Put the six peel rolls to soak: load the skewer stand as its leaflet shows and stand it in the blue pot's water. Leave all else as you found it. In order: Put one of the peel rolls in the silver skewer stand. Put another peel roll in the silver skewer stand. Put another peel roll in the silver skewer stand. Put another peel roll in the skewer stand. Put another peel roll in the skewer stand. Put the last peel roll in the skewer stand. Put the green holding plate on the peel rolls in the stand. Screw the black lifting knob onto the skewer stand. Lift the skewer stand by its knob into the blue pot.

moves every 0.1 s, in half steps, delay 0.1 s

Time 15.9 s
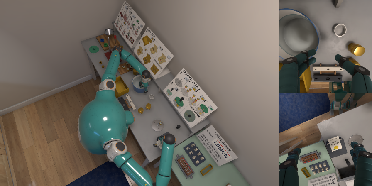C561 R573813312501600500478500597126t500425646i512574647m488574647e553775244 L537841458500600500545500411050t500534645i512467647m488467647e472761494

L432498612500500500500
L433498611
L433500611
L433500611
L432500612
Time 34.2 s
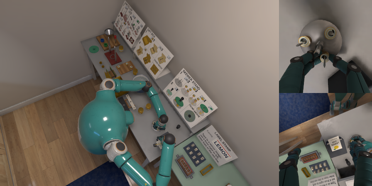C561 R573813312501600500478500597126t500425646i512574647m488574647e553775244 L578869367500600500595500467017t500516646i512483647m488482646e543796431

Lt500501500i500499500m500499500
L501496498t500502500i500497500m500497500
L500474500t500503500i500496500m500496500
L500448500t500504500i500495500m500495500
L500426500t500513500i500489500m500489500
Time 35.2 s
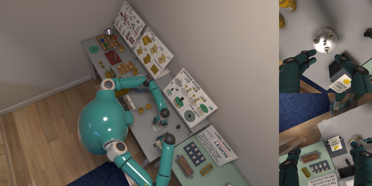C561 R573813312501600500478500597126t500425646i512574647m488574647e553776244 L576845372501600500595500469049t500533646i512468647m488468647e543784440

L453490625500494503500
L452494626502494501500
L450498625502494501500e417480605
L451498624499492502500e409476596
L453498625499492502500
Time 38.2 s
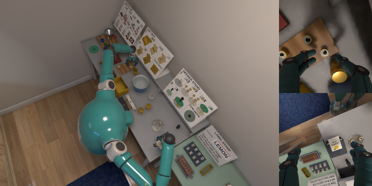C561 R573813312501600500478500597126t500425646i512574647m488574647e553775244 L511860537500600500600500494050t500534646i512467647m488467647e463764494

L501500498
hold
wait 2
L497512500t500495500i500505500m500505500
L497526500
L497534500t500494500i500505500m500505500
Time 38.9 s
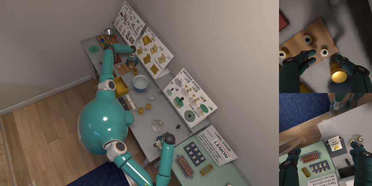C561 R573813312501600500478500597126t500425646i512574647m488574647e553775244 L511861537500600500600500494046t500532646i512469647m488469647e463765494

L498532499t500494500i500505500m500505500
L498524499t500494500i500505500m500505500
L500514500t500494500i500505500m500505500
L500508500t500494500i500505500m500505500
Lt500494500i500505500m500505500
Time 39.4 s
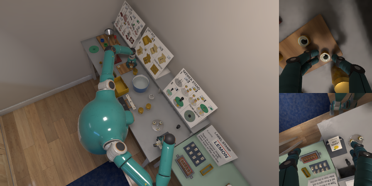C561 R573813312501600500478500597126t500425646i512574647m488574647e553775244 L510868537500600500600500494030t500523646i512476647m488476647e465768495

Lt500494500i500505500m500505500
Lt500494500i500505500m500505500
Lt500499500i500502500m500505500
L500494500t500498499m500501500
L500474500t500495498i500503499m500502499
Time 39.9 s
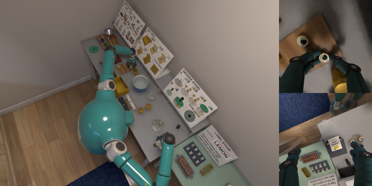C561 R573813312501600500478500597126t500425646i512574647m488574647e553775244 L510868537500600500600500494020t500518646i512480647m488482647e465768495

L500450500
L501426498i500504499m500503499
L504410495
L510402479
L520406457
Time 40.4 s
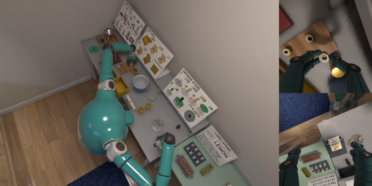C561 R573813312501600500478500597126t500425646i512574647m488574647e553775244 L511850536500600500600500495018t500516646i512481647m488481647e458758493

L536432423
L549462395499502502500
L555484382499510502500
L556494380499520502500
L557502379497526500500
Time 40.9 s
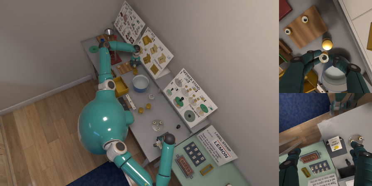C561 R573813312501600500478500597126t500425646i512574647m488574647e553775244 L522837512500600501599500489017t500516645i512482647m488481647e456753491

L557504379498528499500
L557504379498528499500
L557504379500526500500
L557504379499526502500e569532508
L555504379497526500500
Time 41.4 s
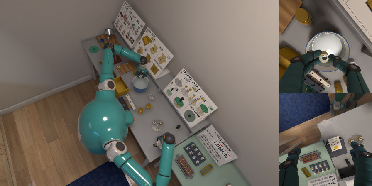C561 R573813312501600500478500597126t500425646i512574647m488574647e553775244 L536838483500600501595500467017t500516645i512483647m488482647e465759493

L556504380498526499500
L556504380498526499500
L557504379500528500500
L556504380500526500500e612536466
L556504380500526500500e612530453
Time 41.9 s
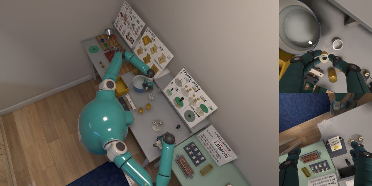C561 R573813312501600500478500597126t500425646i512574647m488574647e553776244 L553839447500600500582500443017t500516645i512482647m488482647e497772489

L556504380498526499500e610528443
L556504377498526499500
L555506379500528500500
L557502379500528500500
L556506380500526500500m500504498
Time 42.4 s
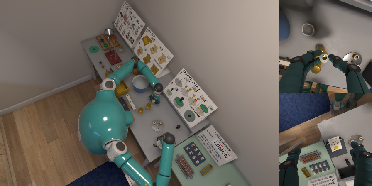C561 R573813312501600500478500597126t500425646i512574647m488574647e553776244 L569840414500600500565500424017t500516645i512482647m488482647e525778470

L556510380498526499500
L554514383498526499500
L546528398498522499500
L537542421500516497500
L523548454500510497500
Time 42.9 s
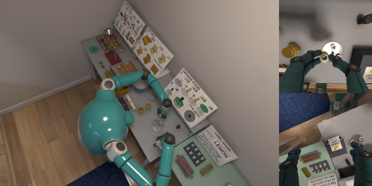C561 R573813312501600500478500597126t500425646i512574647m488574647e553776244 L583846384499600500547500412016t500516645i512482647m488483646e542784444

L510542479
L502526494
L501510498
hold
hold
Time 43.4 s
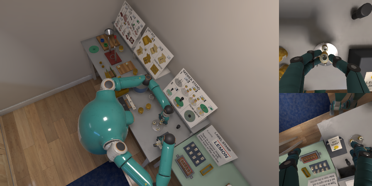C561 R573813312501600500478500597126t500425646i512574647m488574647e553776244 L585853380500600500544500410016t500516645i512482647m488483646e543787441

Lm500502500
hold
hold
L502506501
L503516503
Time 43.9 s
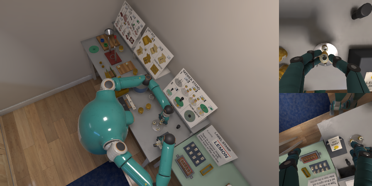C561 R573813312501600500478500597126t500425646i512574647m488574647e553776244 L585853380500600500545500410017t500516645i512482647m488482646e542787441

L504524501
L503530500500502500500
L500532500
L498532499
L500530500
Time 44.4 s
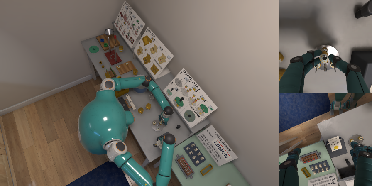C561 R573813312501600500478500597126t500425646i512574647m488574647e553776244 L586860380500600500544500410017t500516645i512482647m488482646e542791440

L501528498
L498518499
L498508499
hold
hold
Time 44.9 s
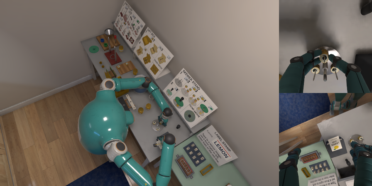C561 R573813312501600500478500597126t500425646i512574647m488574647e553776244 L586865380500600500544500410017t500516645i512482647m488482646e542794439

Lt500498499i500501499
L500502500t500499500i500501500m500501500
Lt500501500i500499500m500499500
L500496500t500502500i500498500m500498500
L500474500t500504500i500496500m500496500
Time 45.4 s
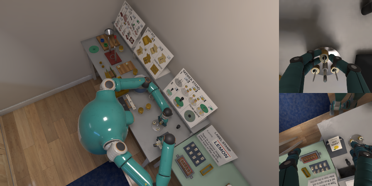C561 R573813312501600500478500597126t500425646i512574647m488574647e553776244 L586865380500600500544500410019t500517646i512481647m488481647e542794439

L500448500t500505500i500495500m500495500
L499426504t500513500i500488500m500488500
L494416513500498500500t500514500i500488500m500488500
L477424543502496501500m500491500
L460440579502494501500m500496500
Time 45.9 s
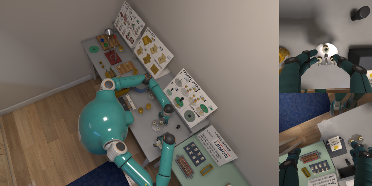C561 R573813312501600500478500597126t500425646i512574647m488574647e553776244 L583847384501600500545500411047t500532646i512469647m488468647e541784446

L448464603499490502500
L442484613499490502500t500501500
L439496616502490501500
L441498615502490501500
L441498615499490502500e407476586
